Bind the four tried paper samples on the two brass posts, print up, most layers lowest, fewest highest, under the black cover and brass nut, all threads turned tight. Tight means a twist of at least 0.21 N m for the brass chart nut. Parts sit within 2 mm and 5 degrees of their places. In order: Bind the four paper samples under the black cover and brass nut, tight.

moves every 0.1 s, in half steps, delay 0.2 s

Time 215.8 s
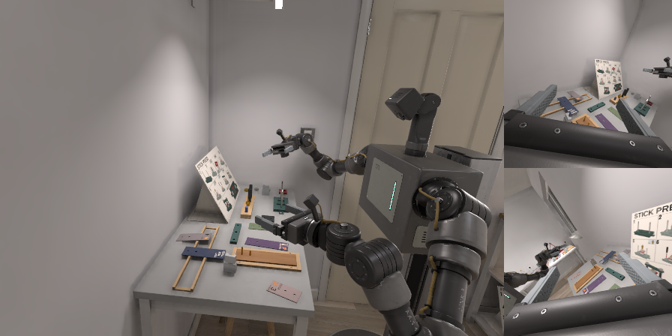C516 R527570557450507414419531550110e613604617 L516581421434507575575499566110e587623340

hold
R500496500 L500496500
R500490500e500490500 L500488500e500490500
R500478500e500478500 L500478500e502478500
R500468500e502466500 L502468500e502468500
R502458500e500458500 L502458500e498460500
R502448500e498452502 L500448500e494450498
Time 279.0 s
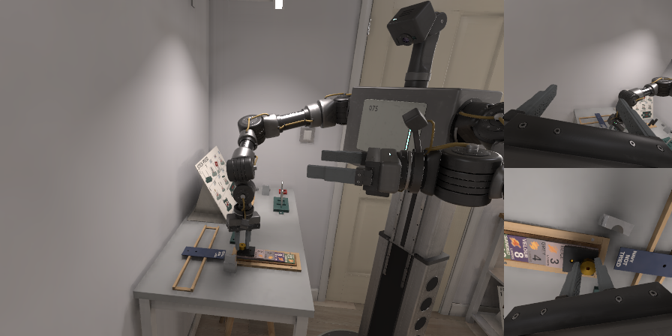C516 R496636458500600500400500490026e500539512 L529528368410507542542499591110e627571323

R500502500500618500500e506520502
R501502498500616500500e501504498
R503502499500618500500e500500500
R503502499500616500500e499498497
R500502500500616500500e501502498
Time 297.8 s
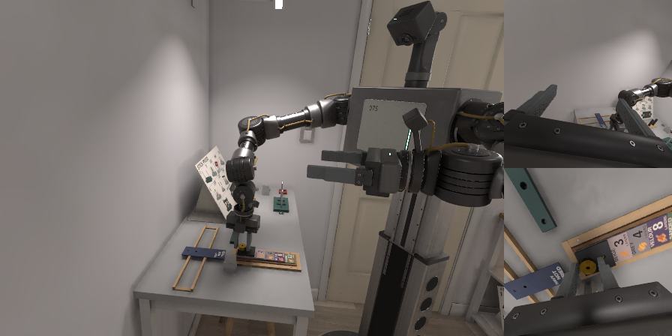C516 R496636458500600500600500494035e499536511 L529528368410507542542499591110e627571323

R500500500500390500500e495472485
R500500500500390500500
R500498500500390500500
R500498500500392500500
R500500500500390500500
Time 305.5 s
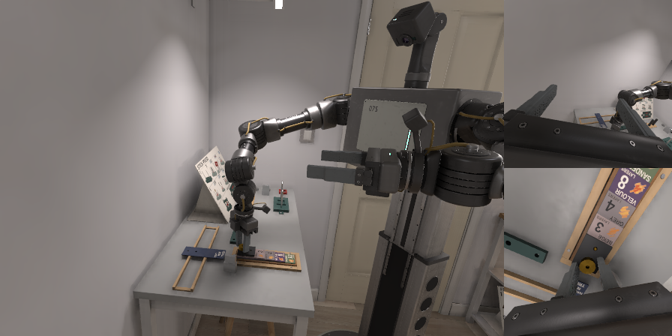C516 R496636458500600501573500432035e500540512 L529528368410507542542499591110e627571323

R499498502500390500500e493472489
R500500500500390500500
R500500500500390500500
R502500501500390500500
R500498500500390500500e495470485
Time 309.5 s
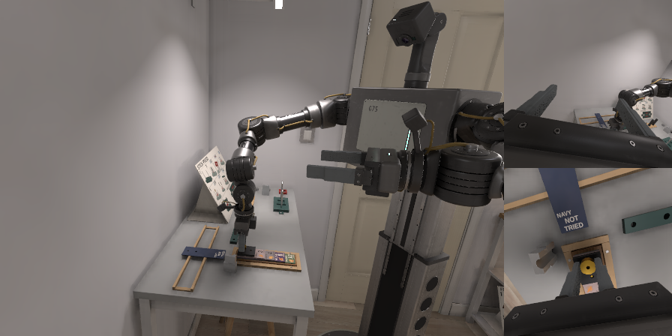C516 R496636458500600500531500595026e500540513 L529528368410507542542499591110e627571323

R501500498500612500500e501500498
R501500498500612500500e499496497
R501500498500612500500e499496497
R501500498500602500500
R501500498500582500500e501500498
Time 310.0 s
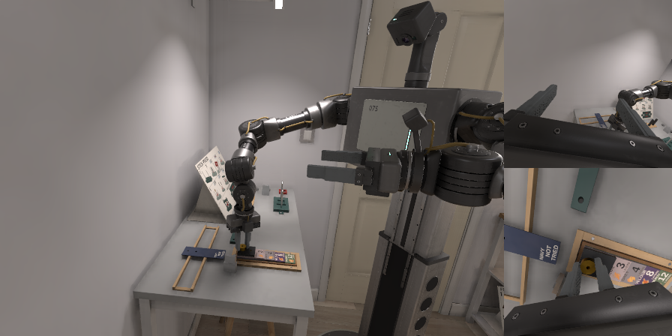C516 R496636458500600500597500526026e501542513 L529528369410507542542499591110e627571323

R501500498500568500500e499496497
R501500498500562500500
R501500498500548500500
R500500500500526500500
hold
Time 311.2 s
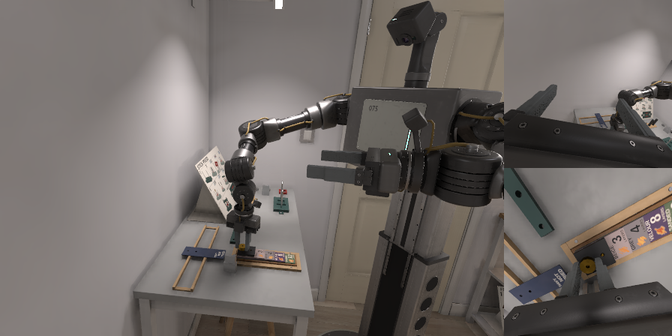C516 R496636458500600500593500464038e501543513 L529528368410507542542499591110e627571323

R500492500e496488499
R500478500e491470496
R502452501e486450503
R504424501499500502500e482426508
R517410511495500509530e482414525
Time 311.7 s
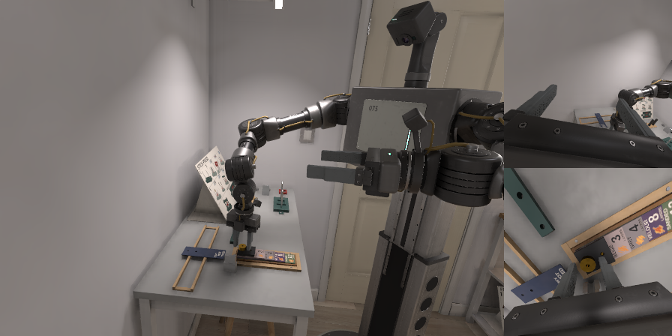C516 R496633458500600500593500464041e499537513 L529528368410507542542499591110e627571323

R543418527489500519500e488426549
R564432541484500526500e495446558
R569446543483500528500e496458544
R561458538485500524500e500462517
R544472525489500517500e497474501
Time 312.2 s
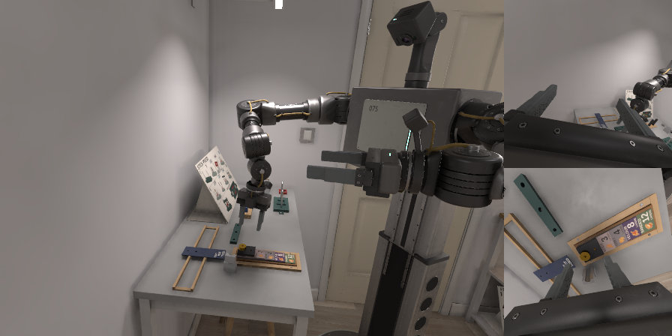C516 R505613464485599491592511463070e497520523 L529528368410507542542499591110e627571323

R524486511494500511500e498488495
R509494504
hold
hold
hold
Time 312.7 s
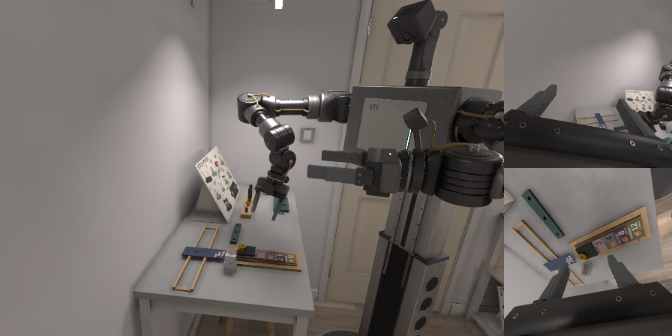C516 R513608469474595484591519462071e496516523 L529528368410507542542499591110e627571323

hold
hold
R498502499
hold
hold
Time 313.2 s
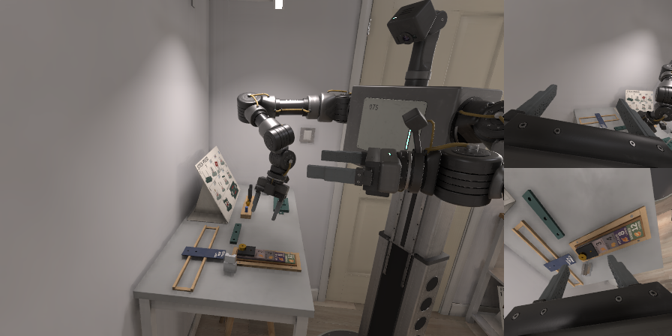C516 R513608469474595484591519462071e496516523 L529528368410507542542499591110e627571323

hold
hold
hold
hold
hold
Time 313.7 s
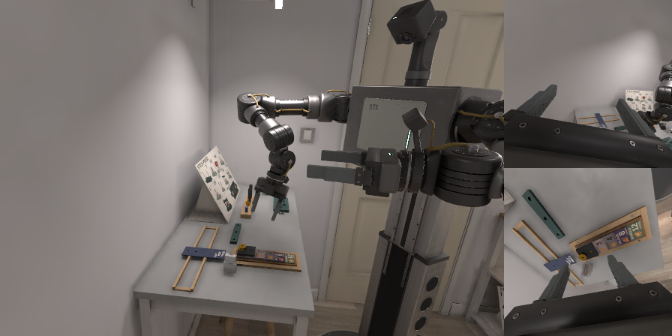C516 R513608469474595484591519462071e496517523 L529528368410507542542499591110e627571323

hold
hold
hold
hold
hold
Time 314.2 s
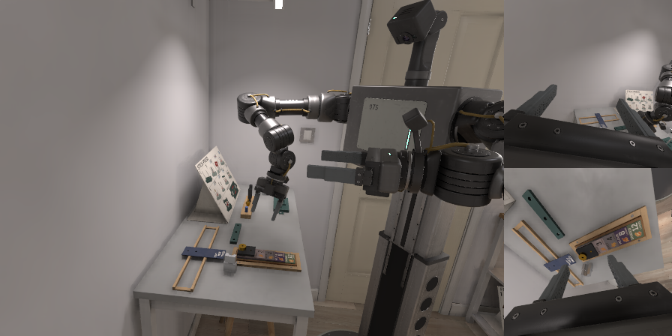C516 R513608469474595484591519462071e496517523 L529528368410507542542499591110e627571323

done
